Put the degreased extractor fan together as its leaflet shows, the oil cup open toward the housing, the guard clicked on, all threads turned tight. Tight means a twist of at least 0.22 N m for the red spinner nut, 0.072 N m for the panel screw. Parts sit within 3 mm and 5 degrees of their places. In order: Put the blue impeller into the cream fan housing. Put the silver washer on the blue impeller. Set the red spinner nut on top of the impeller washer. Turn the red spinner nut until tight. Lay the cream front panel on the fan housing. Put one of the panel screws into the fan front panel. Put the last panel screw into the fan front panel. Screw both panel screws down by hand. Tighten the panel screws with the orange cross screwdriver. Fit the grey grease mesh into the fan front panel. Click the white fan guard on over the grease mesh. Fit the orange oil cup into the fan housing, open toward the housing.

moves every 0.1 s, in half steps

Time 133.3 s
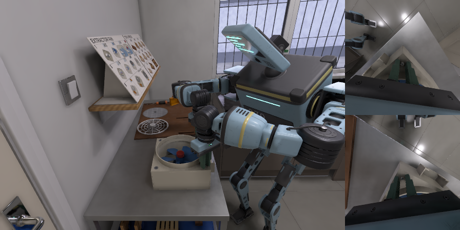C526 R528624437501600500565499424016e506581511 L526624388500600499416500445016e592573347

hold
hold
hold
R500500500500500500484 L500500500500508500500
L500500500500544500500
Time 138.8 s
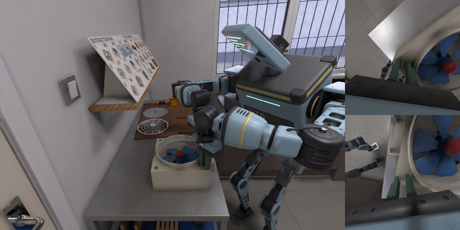C526 R528625437501600500409501459016e506581511 L526624388500600499438501578016e592574347

R500500500500394500500 L500500500500394500500e498492501
R500500500500396500500 L500500500500394500500
R500500500500396500500e499494502 L500500500500394500500
R500500500500394500500 L500500500500394500500
R500500500500394500500 L500500500500392500500
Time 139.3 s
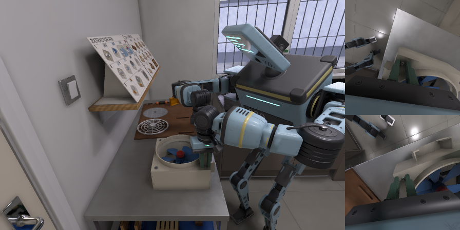C526 R528624437501600500494500400016e506581511 L526624388500600499402500481016e592573347

R500500500500394500500 L500500500500416500500
R500500500500394500500 L500500500500460500500
R500500500500418500500
R500500500500460500500
hold
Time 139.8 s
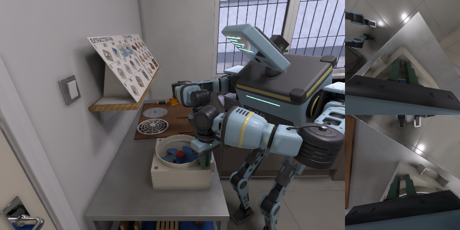C526 R528624437501600500565499424016e506582511 L526624388500600499416500446016e592573347

hold
L500500500500500500484
hold
hold
hold
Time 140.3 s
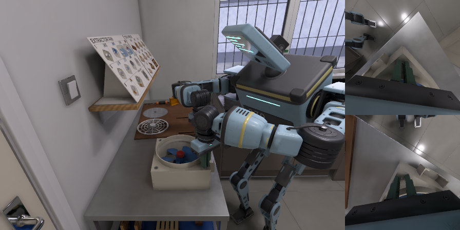C526 R528624437501600500565499424016e506582511 L526624388500600499416500446008e592573347

R500500500500500500484 L500500500500524500500
L500500500500566500500
R500500500500524500500 L500500500500596500500
R500500500500566500500e499494502 L500500500500604500500
R500500500500594500500 L500500500500606500500
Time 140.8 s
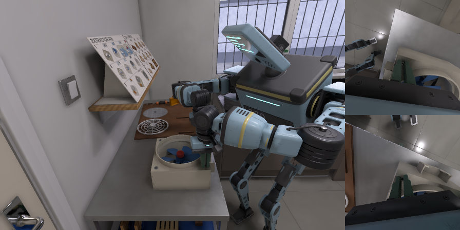C526 R528625437501600500547500412008e506581511 L526624388500600499400500504007e592573347

R500500500500604500500 L500500500500606500500
R500500500500606500500 L500500500500606500500
R500500500500606500500 L500500500500608500500
R500500500500606500500e499496502 L500500500501608498500
R500500500500606500500 L500500500501606498500
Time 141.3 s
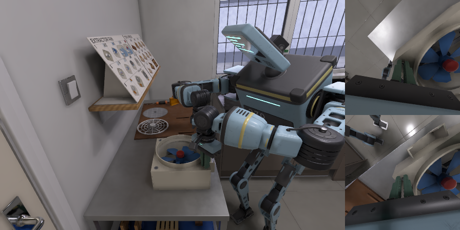C526 R528625437501600500452500412008e506581511 L526624388501600499450501587007e592574347

R500500500500606500500 L500500500500606500500
R499500502500606500500 L500500500500606500500
R499500502500604500500 L500500500500606500500
R499500502500604500500e499496504 L500500500500608500500
R499500502500606500500 L500500500500606500500
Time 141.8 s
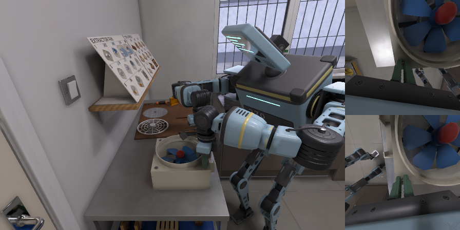C526 R528625437501600500402501481008e506582511 L526624388501600499536501593007e592574347

R500500500501606498500 L500500500500606500500e500494500
R499500502501606498500 L500500500500606500500
R500500500500606500500 L500500500501608498500
R500500500500606500500 L500500500501608498500
R500500500500604500500e498496499 L500500500500606500500
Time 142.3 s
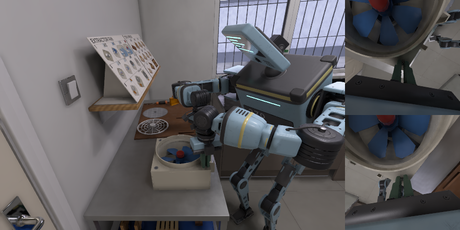C526 R528625437501600500431501572008e506582511 L526624388501600499598500520007e592574347

R500500500500604500500 L500500500502606501500
R500500500500606500500 L500500500502606499500
R500500500500606500500 L500500500501582498500e499494502
R500500500501606498500 L500500500500540500500
R500500500501606498500
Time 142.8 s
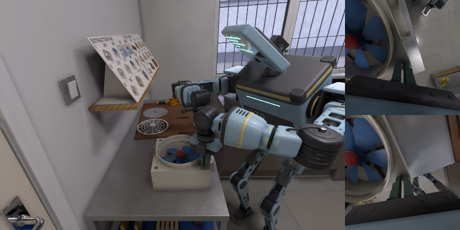C526 R528625437501600500531500595008e506582511 L526624388501600500578499438007e592574347

R500500500500606500500
R500500500500582500500 L500500500500500500500
R500500500500540500500
hold
hold
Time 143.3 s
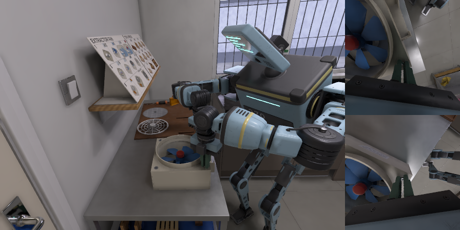C526 R528625437501600500578499563008e506582511 L526624388501600500578499438007e592574347

R500500500500498500510 L500500500500500500510
R500500500500500500508 L500500500500500500509
R500500500500500500500
hold
R500500500500492500500e499492502 L500500500500492500500
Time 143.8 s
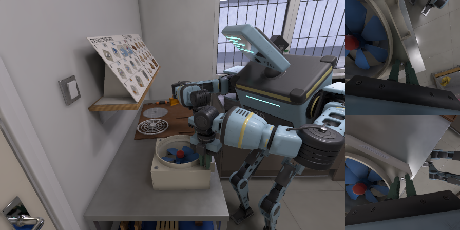C526 R528625437501600500578499563016e506582511 L526624388501600500578499438016e592574347

R500500500500456500500 L500500500500456500500
R500500500500418500500 L500500500500416500500
R500500500500398500500 L500500500498398499500
R500500500500394500500 L500500500498394499500
R500500500500394500500 L500500500499394502500
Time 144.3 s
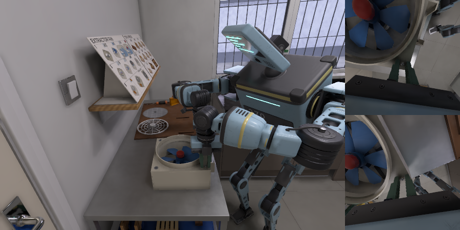C526 R528625437501600500527500596016e506582511 L526624388501600499600499494016e592574347

R500500500500396500500e499496502 L500500500499394502500
R500500500500394500500 L500500500500394500500
R500500500499394502500 L500500500500392500500
R500502500500394500500 L500500500500392500500
R500500500500394500500 L500500500500394500500
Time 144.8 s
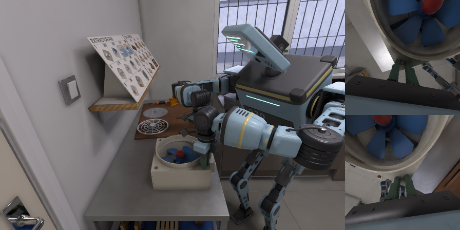C526 R528625437501600500427500569016e506582510 L526624388501600499550500587016e592574347

R500500500500396500500 L500500500500394500500
R500500500500396500500e499494502 L500500500500394500500e501492498
R500500500500394500500 L500500500500394500500
R500500500498394499500 L500500500498394499500
R500500500498394499500 L500500500498392499500
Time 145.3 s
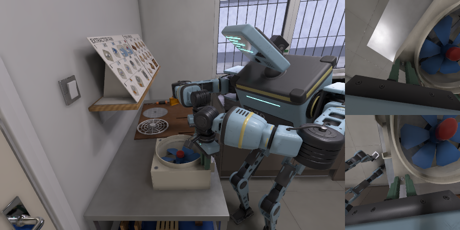C526 R528625437501600500401501487016e506582511 L526625388501600500464501593016e592573347

R500500500500394500500 L500500500498392501500
R500500500500394500500 L500500500499394502500
R500500500500396500500e500494500 L500500500500394500500
R500500500499396502500 L500500500500394500500
R500500500499394502500 L500500500500394500500
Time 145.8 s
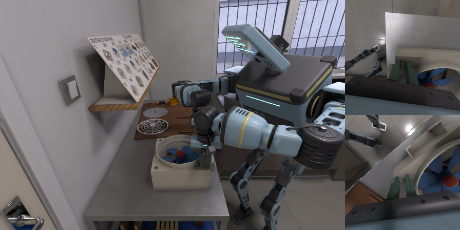C526 R528625437501600500465500406016e506581511 L526624388500600499401501511016e592573347

R500500500500394500500 L500500500500394500500
R500500500500394500500 L500500500500400500500
R500500500500396500500 L500500500500438500500
R500500500500402500500 L500500500500478500500
R500500500500438500500
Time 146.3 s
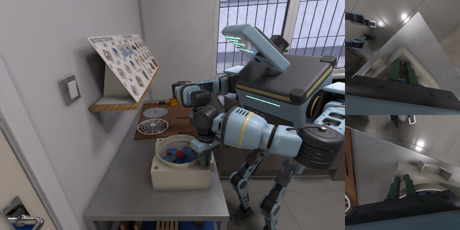C526 R528625437501600500550499413016e506582511 L526624388500600499416500446016e592574347

hold
hold
R500500500500500500500 L500500500500500500484
hold
hold
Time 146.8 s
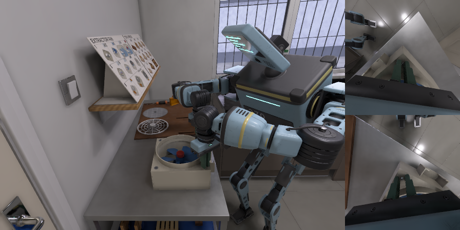C526 R528625437501600500565499424016e506582511 L526624388500600499416500446009e592574347

hold
R500500500500500500484 L500500500500508500500
L500500500500544500500
R500500500500508500500e500492500 L500500500500584500500
R500500500502544501500e498492499 L500500500500602500500
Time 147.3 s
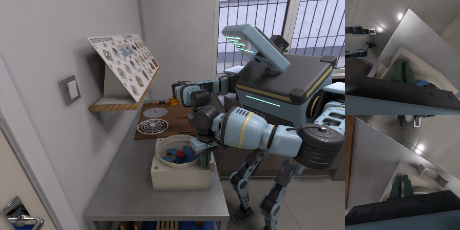C526 R528625437501600500563499423008e506582511 L526624388500600499403500475007e592574347

R500500500502582501500 L500500500500606500500
R500500500500602500500 L500500500500606500500e500496500
R500500500500606500500 L500500500500606500500
R500500500500606500500 L500500500500608500500
R500500500500604500500 L500500500501608498500
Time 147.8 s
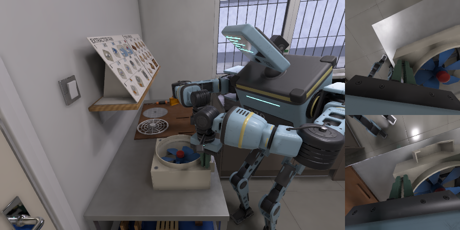C526 R528625437501600500480500402008e506582511 L526624388500600499427501568007e592574347

R500500500500604500500 L500500500501606498500
R500500500500606500500e499496502 L500500500500606500500
R500500500500606500500 L500500500500606500500
R500500500500606500500 L500500500500606500500
R500500500500606500500 L500500500500608500500
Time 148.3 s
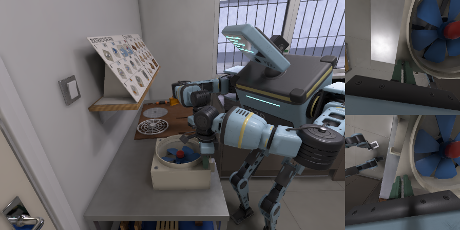C526 R528625437501600500407501463008e506582511 L526625388500600499517501599007e592574347

R500500500500606500500 L500500500500608500500
R500500500500606500500e499496502 L500500500501606498500
R500500500500604500500 L500500500501606498500
R500500500500604500500 L500500500502606501500
R500500500500606500500 L500500500502606501500
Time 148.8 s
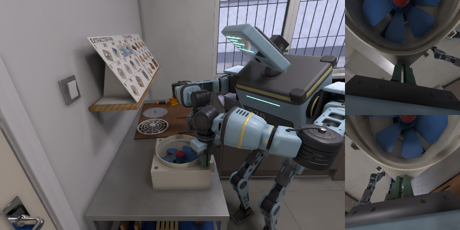C526 R528625437501600500417500556008e506582510 L526625388500600499592500539007e592574347

R500500500500606500500 L500500500500608500500
R500500500500606500500e499496502 L500500500500608500500e498494499
R500500500500606500500 L500500500501606498500
R500500500500606500500 L500500500501598498500
R500500500498604499500 L500500500500562500500
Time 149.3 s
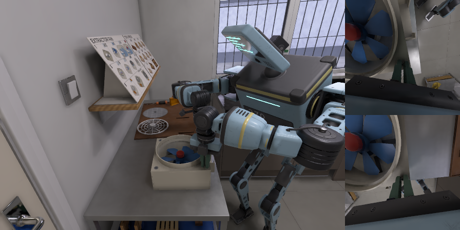C526 R528625437501600500502500600008e506582510 L526625388501600500584499446007e592574347

R500500500498604499500
R500500500500606500500e499496502 L500500500500504500500
R500500500500600500500
R500500500500562500500
R500500500500522500500
